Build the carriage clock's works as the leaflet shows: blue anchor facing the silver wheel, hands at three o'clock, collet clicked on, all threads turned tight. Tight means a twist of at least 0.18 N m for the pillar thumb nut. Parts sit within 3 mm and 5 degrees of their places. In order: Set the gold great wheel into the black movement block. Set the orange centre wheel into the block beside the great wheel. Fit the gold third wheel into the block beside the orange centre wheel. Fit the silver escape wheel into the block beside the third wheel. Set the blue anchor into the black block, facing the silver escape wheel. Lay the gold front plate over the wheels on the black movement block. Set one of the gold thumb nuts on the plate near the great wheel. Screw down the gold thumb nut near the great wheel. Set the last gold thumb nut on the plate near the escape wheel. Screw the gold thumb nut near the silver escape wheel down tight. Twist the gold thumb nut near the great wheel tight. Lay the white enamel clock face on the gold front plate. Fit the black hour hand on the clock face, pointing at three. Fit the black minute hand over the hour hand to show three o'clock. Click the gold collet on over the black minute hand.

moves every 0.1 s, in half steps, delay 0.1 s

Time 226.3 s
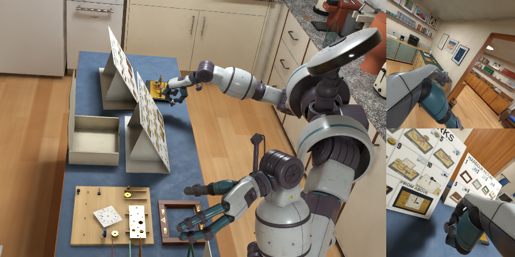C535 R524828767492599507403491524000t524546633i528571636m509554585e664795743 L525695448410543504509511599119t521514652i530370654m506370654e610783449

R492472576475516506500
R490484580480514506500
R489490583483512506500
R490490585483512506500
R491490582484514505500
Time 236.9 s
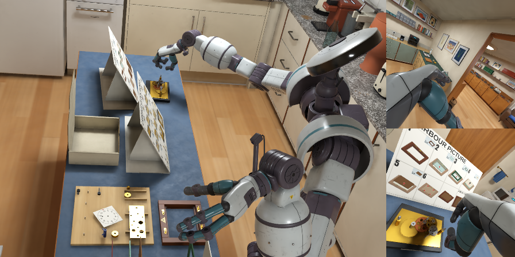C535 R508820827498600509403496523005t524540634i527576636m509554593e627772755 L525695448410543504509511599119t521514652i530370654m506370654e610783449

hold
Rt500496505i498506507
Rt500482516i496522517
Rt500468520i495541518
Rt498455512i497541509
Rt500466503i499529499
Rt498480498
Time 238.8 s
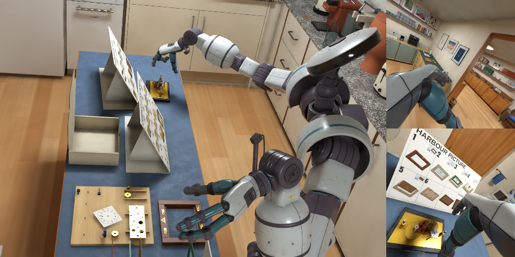C535 R508814821496599510403494523071t521494653i521617655m509554593e633773756 L525695448410543504509511599119t521514652i530370654m506370654e610783449

R516480395502496511500i500490500
R516484392502496511500t500502498i500490500
R517484389501498509500t500505499i500490500
R517482389501498509500t500508500i500489500
R515482390501496509500t500510500i501489500
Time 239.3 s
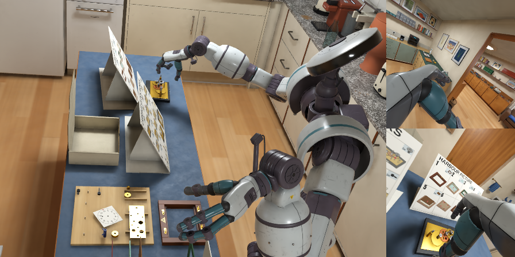C535 R513809792486598514404483520050t521506653i521598655m509554593e654785751 L525695448410543504509511599119t521514652i530370654m506370654e610783449

R515484390501496509500t500511500i501489500
R515484390504496509500t500511500i501489500
R515484390504496509500t500511500i501489500e527544464
R515484390501498509500t500511500i501494500
R515482390501498509500t500511500i501496500
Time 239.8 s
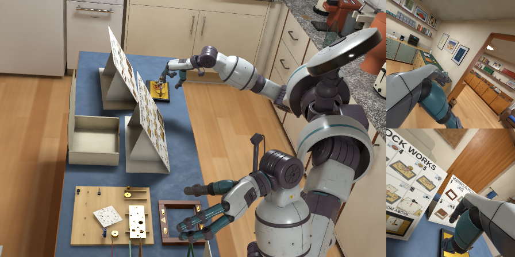C535 R517805766478596516405475517028t521520653i523583655m509554593e662794744 L525695448410543504509511599119t521514652i530370654m506370654e610783449

R517484389503496508500t500511500i500498500
R515484390504496509500t500511500
R516484392504496509500t500502499i500496499m500500499
R515484390503496508500t500500499i500499500m499500500
R512484390501496509500t500502500
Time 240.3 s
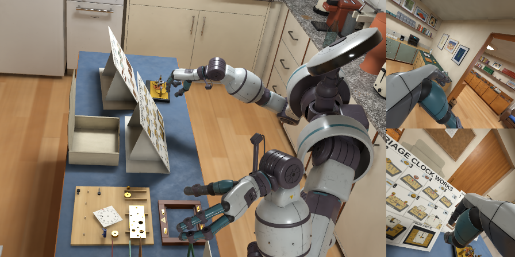C535 R521800738469593519407466514011t521535653i523578655m509554593e666804735 L525695448410543504509511599119t521514652i530370654m506370654e610783449

R508488390500496507500t500502500i500499500
R504494391498494504500t500504500i500497499m501500497
R497496392495492503500t500501500i500501500m501500500
R493502393494490502500t500502500
R490502392494490502500m500500502
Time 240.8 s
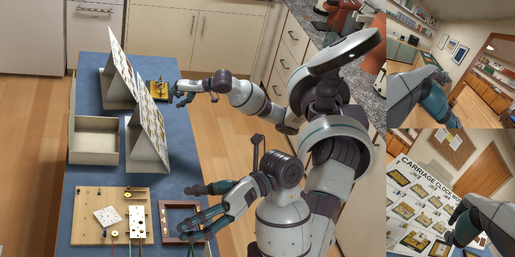C535 R523797707462591516409460510008t522537653i524576655m509554591e662814724 L525695448410543504509511599119t521514652i530370654m506370654e610783449

R492502391493490500500
R492502391493490500500
R492504391493490500500
R492504391493490500500
R492502391494490502500
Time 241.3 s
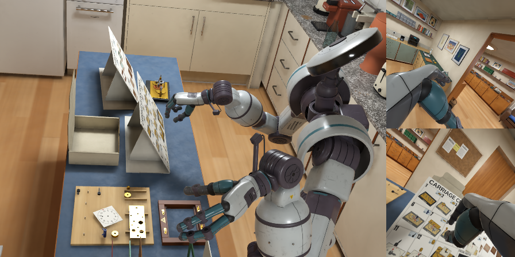C535 R521797678461592508408461504008t522538653i523578655m509554593e651822713 L525695448410543504509511599119t521514652i530370654m506370654e610783449

R490502392494490502500
R491502389493490500500
R492502391493490500500
R492502391493490500500
R487504392494490499500
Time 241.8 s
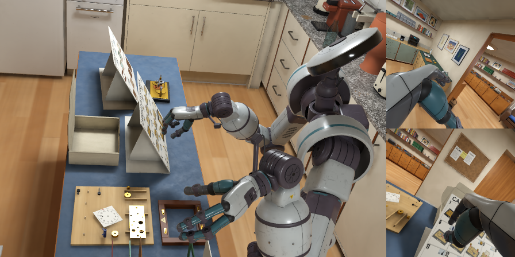C535 R519798652460592500408460499008t522538653i523578655m509554593e642828700 L525695448410543504509511599119t521514652i530370654m506370654e610783449

R483506392494492499500
R474510396496494498500
R461514399497494495500
R450518404499496491500e420498442
R442522406500498488500e412490452
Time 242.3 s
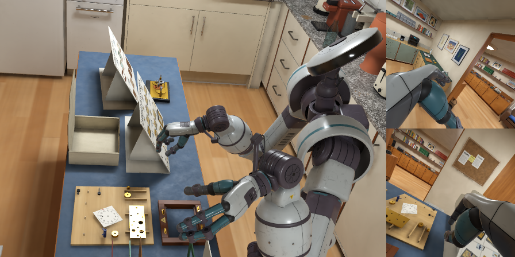C535 R514800624462592495408462495008t522538653i523578655m509554593e629833681 L525695448410543504509511599119t521514652i530370654m506370654e610783449

R437524410501500487500e401474476
R438524411501500487500e395464491
R438524411501500487500e390452502
R438526411501498487500e387444506
R437522412500498488500e385432505
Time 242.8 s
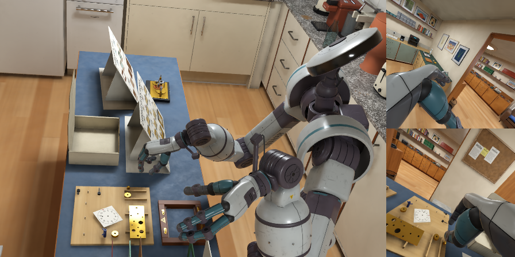C535 R499807599473596497404473494008t522538653i523578655m509554593e603826674 L525696448410543504509511599119t521514652i530370654m506370654e610783449

R438526414500500488500e402444477
R437526412499500487500e426462440
R437524410499500487500e442472416
R437522410500500488500e448470412
R438524411501500487500
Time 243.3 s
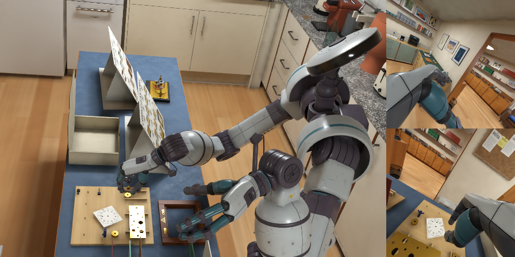C535 R484813576485599498401485493008t522538653i523578655m509554593e579813663 L525695448410543504509511599119t521514652i530370654m506370654e610783449

R439526413501498490500
R443528415501498490500e444448439
R461534442500500493500e448448481
R477536475e465464513
R493532497e490488521
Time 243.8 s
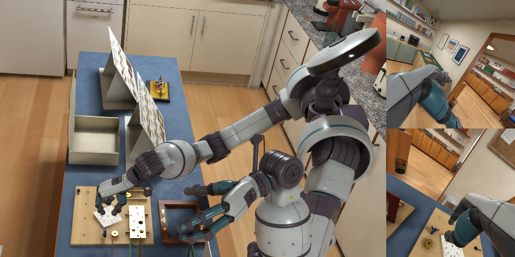C535 R470820555495600501400495493008t522538653i523578655m509554593e565801645 L525695448410543504509511599119t521514652i530370654m506370654e610783449

hold
R501500502
hold
hold
hold
